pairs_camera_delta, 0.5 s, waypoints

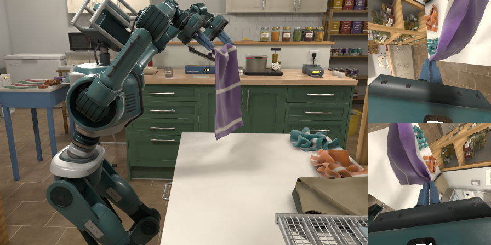R 98 -288 1267, 74 67 3, 59 -63 -50, 4. L 199 -341 1452, 66 74 -14, -60 63 50, 4. Base. Camera 1312, 0 -96 -28

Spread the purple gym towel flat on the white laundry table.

R: position x=+0 y=-38 z=-11 rotation rx=-0.1 ry=-0.1 rz=+0.0 grip=-4 | L: position x=+0 y=-38 z=-10 rotation rx=-0.1 ry=-0.1 rz=+0.0 grip=-3 | base forward=+0 left=+1 turn_left=+0.0
